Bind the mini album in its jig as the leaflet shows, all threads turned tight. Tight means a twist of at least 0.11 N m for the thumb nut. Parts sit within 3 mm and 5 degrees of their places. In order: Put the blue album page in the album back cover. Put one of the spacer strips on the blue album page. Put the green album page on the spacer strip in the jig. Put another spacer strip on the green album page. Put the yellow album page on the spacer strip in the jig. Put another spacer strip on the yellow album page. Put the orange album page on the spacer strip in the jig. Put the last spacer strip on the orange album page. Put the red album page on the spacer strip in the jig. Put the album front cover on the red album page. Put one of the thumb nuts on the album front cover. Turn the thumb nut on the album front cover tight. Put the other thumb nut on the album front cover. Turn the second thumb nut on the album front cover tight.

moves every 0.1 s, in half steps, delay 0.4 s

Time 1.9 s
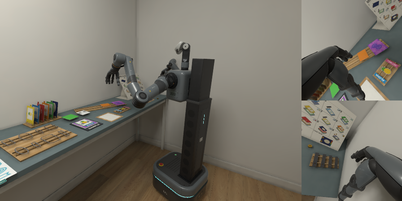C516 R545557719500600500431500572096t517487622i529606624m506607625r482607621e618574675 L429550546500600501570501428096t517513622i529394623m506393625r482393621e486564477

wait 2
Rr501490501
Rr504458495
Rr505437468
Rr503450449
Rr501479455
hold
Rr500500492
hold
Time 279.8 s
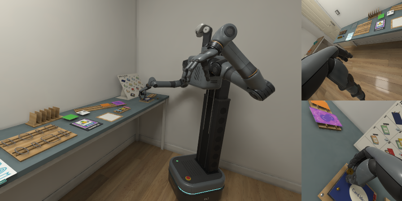C516 R481606651500600500404500528018t516530624i525565625m506563625r487540566e593562661 L554521422499600500597501525096t517513622i529394623m506393625r482393621e642535438

R500510500500522500500t506539479i498479492m500479489
R500508500501544499500r500500497
R497508500501566499500r500500497
R497508500501578499500r500500497
R500508500501570499500r500500497
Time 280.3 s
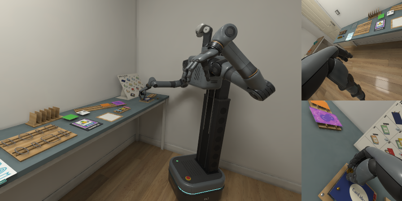C516 R481606651500600499404501529012t516534624i525563624m506561624r487540565e593562661 L555521422499600500597501525096t517513622i529394623m506393625r482393621e642535438

R503506500501556499500t514538480i499483493r500500497e466522463
R503506500500532497500
Rt517537481r500501498
hold
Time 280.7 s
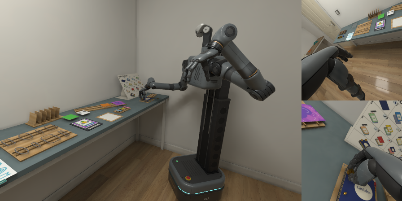C516 R480606651500600500429500571010t509535623i525561624m506562624r487540561e585572649 L555521422499600500597501525096t517513622i529394623m506393625r482393621e643535438

hold
Rt512527488i499486495m500488494
Rt503508498i500496499m500497499
Rt499500500i500501500m500501500
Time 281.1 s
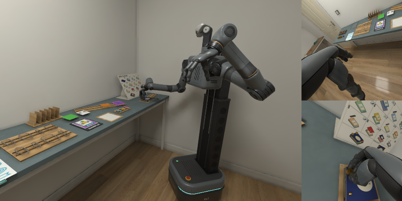C516 R481607651500600500444500583008t510536622i525562624m506558623r487541558e583573647 L555521422499600500597501525096t517513622i529394623m506393625r482393621e642535438

Rt500499500i500501500m500501500 L500500500
Rt500499500i500502500m500501500 L499500501
Rt501498500i500502500m500502500
Rt502491500i501507500m500506500r500499502 L497500500
Rt506490500i501508500m500508500r500499505
Rt508490501i501509501m500508500r500499506
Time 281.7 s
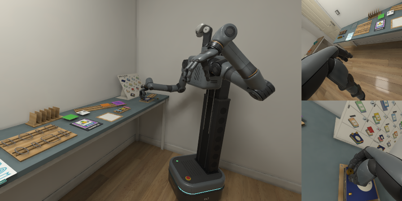C516 R481607651500600500444500583012t509534622i525564624m506561624r487541557e583573647 L555521422499600500597501525096t517513622i529394623m506393625r482393621e643535438

Rt508492502i500502501m500506501r500500506
Rt505498501i500499500m500502501r500500505
R501504501t501501501i500495500m500499501
R501504501500496500500t500507499i500497499m500499500r500500501
R501502501500478500500t500519495i499493498m500493498r500500498
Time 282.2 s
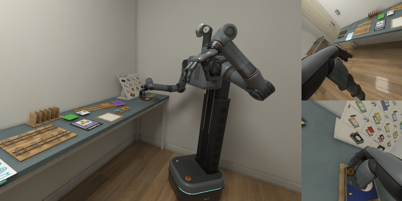C516 R481607651501600500444500583030t515525623i526573624m506568623r487540563e582573646 L554521422499600500597501525096t517513622i529394623m506393625r482393621e643535438

R501500501500456500500t502529491i499488497m500488496r500500497
R500498503499434501500t502522493r500500497
R500496503499424501500t501514496i500493499r500500497
R500496503499430501500t499508498i500496500m500496499r500500497e533454555
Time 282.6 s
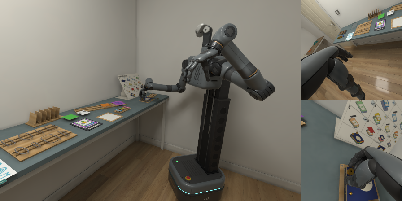C516 R481607651501600500443500582028t518525624i526569624m506568624r487540567e583573647 L554521422499600500597501525096t517513622i529394623m506393625r482393621e643535438

R500496503499446501500t496503499i500498500m500498500r500500497
R499496501499472501500t495496501i500502500m500502501r500500497
Rt497492501i500503500m500505501r500501498
R499498499501498501500t499494501r500501501
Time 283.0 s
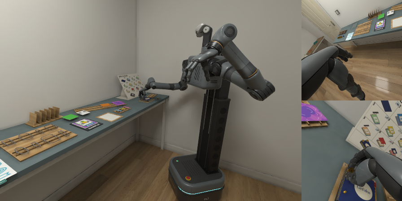C516 R481606651501600500414501551012t520536622i525565624m506564623r487540563e590568655 L555521422499600500597501525096t517513622i529394623m506393625r482393621e642535438

R500500500t500495500i500500501m500501500r500500503
Rt501497500m500500501r500499506
Rt500503500i500498500m500497500r500499506
R500504500i499494499m500495500r500500504
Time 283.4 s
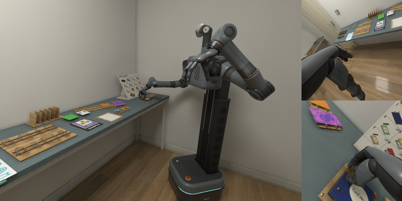C516 R481606651501600499404501528019t516531623i525567624m506566624r487541559e593562661 L554521422499600500597501525096t517513622i529394623m506393625r482393621e642535437

R500506500i499494500m500495500
R500506500t500503500m500495500
Rt500503500i500501500m500501500
R503508500499500499500t500499500i500498499m500499499
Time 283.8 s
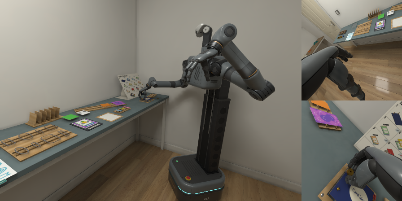C516 R481606651500600500404500528022t517529623i525567625m506566625r487540566e593562661 L554521422499600500597501525096t517513622i529394623m506393625r482393621e642535437

Rt502514496i499490497m500492497r500500498
Rt504528488i499482494m500484493r500500497
R500508500500504500500t505536482i498478492m500481491r500500497
R501506499500524500500r500500497
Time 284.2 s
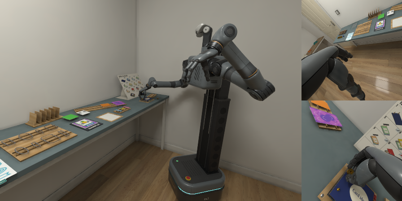C516 R481606651500600500404500528016t516531623i525564625m506563625r487540567e593562661 L554521422499600500597501525096t517513622i529394623m506393625r482393621e642535438

R501506499500546497500t506536482m500482491r500500497
R500508500500566497500r500500497
R500506500500576497500r500500497
R503506500500570497500e457532452
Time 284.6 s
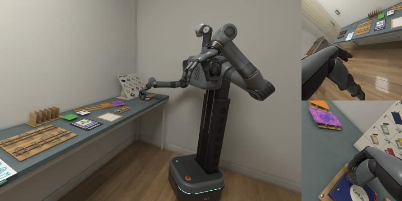C516 R481606651500600500405500531011t516534623i525561624m506561624r487540564e593563660 L555521422499600500597501525096t517513622i529394623m506393625r482393621e642535438

R503506503500556497500t514536482i499484493m500479490r500501497
R504506501500532497500
Rt519536482m500478489
Rt520536482r500501499
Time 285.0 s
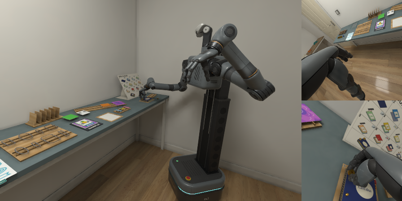C516 R480606650500600499433500574010t507534622i524557624m506563624r487540559e585572649 L554521422499600500597500525096t517513622i529394623m506393625r482393621e643535438

hold
Rt509526489i499492496m500483492
R509508506t492503498i500501500m500494498
Rt486489503i500505502m500501500r500499501
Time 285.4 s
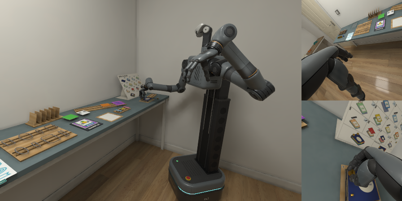C516 R480606650500600500443500582010t507534622i524556623m506564625r487541557e582574646 L554521422499600500597500525096t517513622i529394623m506393625r482393621e643535438

Rt486488503i501506502
Rt489489502i500505502m500501500
Rt490492500i500504500m500501499
R506510508501502499500t495490500i501509501m500504499r500500502
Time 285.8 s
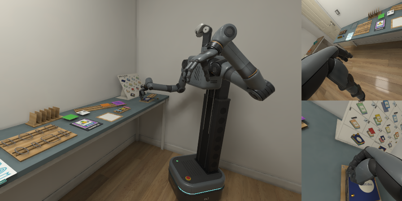C516 R480606650499600499443500582000t522543620i524552622m506565625r487542557e582574646 L554521422500600500597500525096t517513622i529394623m506393625r482393621e643535438

Rt502490501i501516501m500508499r500499505
Rt506493501i502517501m500509500r500499506
Rt507496502i501512501m500508501r500499506
R500504500t506498501i500501501m500506501r500500504 L500500500
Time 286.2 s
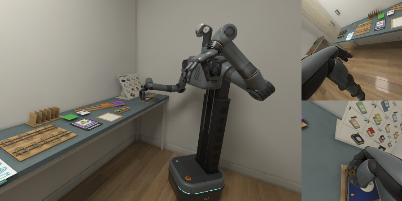C516 R480606650500600499444500583015t509531622i524557623m506567625r487541558e582574646 L554521422499600500597500525096t517513622i529394623m506393625r482393621e643535438

Ri500498501m500501501r500500503 L500500500
Rt502500500i500496500m500497501
R500504500
R500502500m500496500
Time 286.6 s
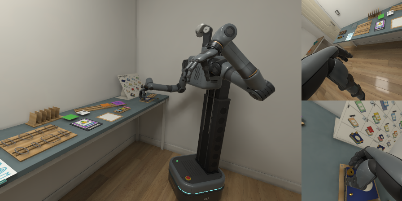C516 R481607651500600500445500583036t514523623i526575624m506575624r487540565e583574646 L554521422499600500597501525096t517513622i529394623m506393625r482393621e642535437

R501500499t500507499i500496499m500498499r500500499
R501496499t501514497i499493498m500496498r500500497
R501490501t501517496i499492498m500495498
R501484504t499494501i500503501m500500501r500500501 L499500501
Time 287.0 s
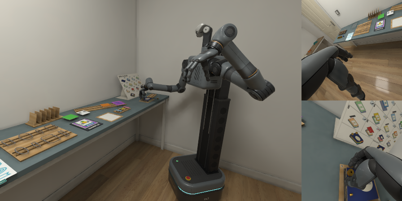C516 R481606651500600500445500583033t517522624i526571625m506573624r487540567e582574646 L555521422499600500597501525096t517513622i529394623m506393625r482393621e642535438

R503476503500496500500t499488503
R504474501500492500500
R507480504500488500500
R509488506500484500500t500499500
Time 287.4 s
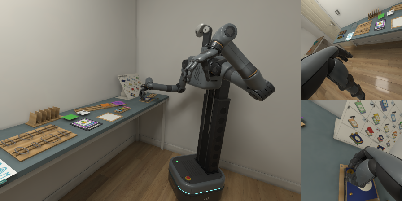C516 R481605651500600500445500583014t518536621i525564623m506568623r487540564e582574646 L555521422499600500597500525096t517513622i529394623m506393625r482393621e643535438

R510492504500482500500
R510494504501482501500
R510496504501484501500
R507498504500488500500
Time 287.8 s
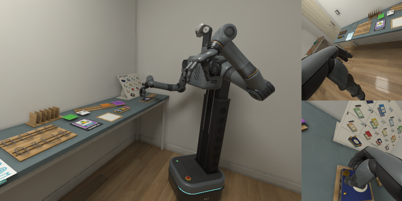C516 R482600652500600500438500578031t517523624i526570625m506571624r487540567e584572648 L554521422499600500597501525096t517513622i529394623m506393625r482393621e643535438

hold
hold
hold
R504500501500502500500
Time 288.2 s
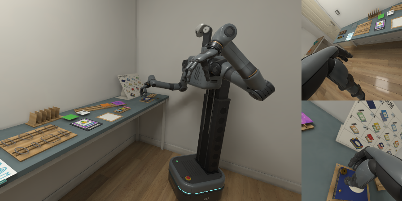C516 R484599652500600501430499571031t517523624i526570625m506571624r487540567e588571651 L554521422499600500597501525096t517513622i529394623m506393625r482393621e642535438

R521502513499510501500
R548504531496522501500e541512479
R579506553493534501500e565520460
R609506572496546501500e583520444
R633502581499554499500e590514437
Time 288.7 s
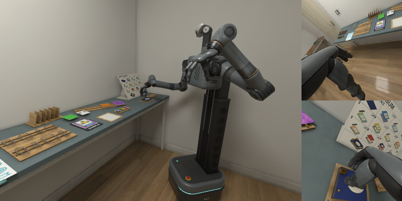C516 R484599653500600501429500570031t517523624i526570625m506571624r487540567e589571651 L554521422499600500597501525096t517513622i529394623m506393625r482393621e642535438

R645500584501554499500e587506434
R633496573504548496500e573500440
R604494552506538494500e549496456
R558496527504522496500e525496477
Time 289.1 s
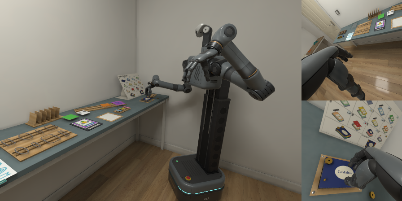C516 R500600663498600497447502585031t517523624i526570625m506571624r487540567e602574644 L554521422500600500597500525096t517513622i529394623m506393625r482393621e643535438

R520500508e508500494
hold
hold
hold
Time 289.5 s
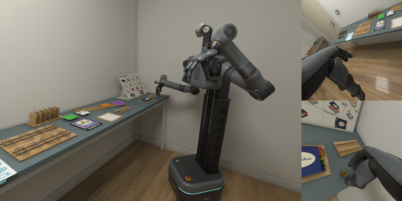C516 R528599678499600499480500598031t517523624i526570625m506571624r487540567e618574631 L554521422499600500597501525096t517513622i529394623m506393625r482393621e642535438

R483518500e496492524
R469536500e487494533
R470546502e486500517
R480546500
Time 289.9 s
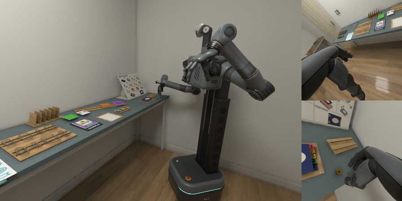C516 R531599679500600500483500599031t517523624i526570625m506571624r487540567e619574630 L554521422499600500597500525096t517513622i529394623m506393625r482393621e642535438

R490536499
R497526497
R500514497 L501500499
hold
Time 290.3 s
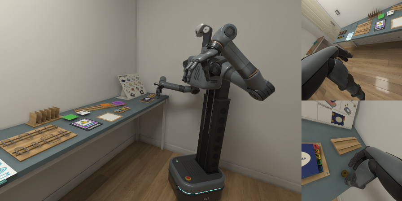C516 R526606679500600500483500599031t517523624i526570625m506571624r487540567e617574635 L554521422499600500597501525096t517513622i529394623m506393625r482393621e643535438

hold
hold
Rt500505500i499494500m500495500
R501506501t500509500i499490500m500489500
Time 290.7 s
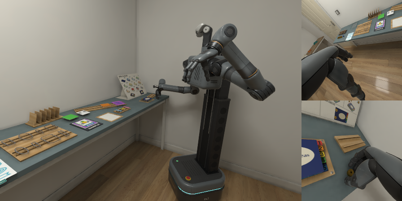C516 R525611679500600500483500599031t517523624i526570625m506571624r487540567e616574634 L555521422499600500597501525096t517513622i529394623m506393625r482393621e643535438

Rt501509498i500496499m500497499
R501506501499500499500t502526492i499489496m500491496r500500498
Rt505537484i499483494m500485493r500500497
Rt505536483i498480493m500482492r500500497
R500504500t505533484r500500497
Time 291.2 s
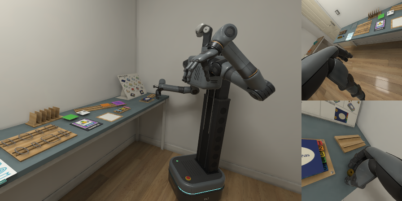C516 R525611679500600500483500599024t517525624i525565625m506566625r487540567e617574634 L555521422499600500597501525096t517513622i529394623m506393625r482393621e643535438

Rm500481491r500500497
Ri499483493r500500497
Rt504531485i499484494m500483492r500500497
Rt504529486i499485494r500500497
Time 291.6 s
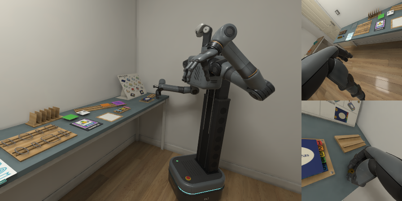C516 R525611679500600500483500599011t517535622i525561624m506564624r487540563e616574634 L554521422499600500597501525096t517513622i529394623m506393625r482393621e643535438

R501496499t504527488i499486495m500485494
R501480499t504526488i499487495r500501498
R500456500t503523490i499488496m500486494
R500434497501498501500t502516494i499492497m500490495r500501499
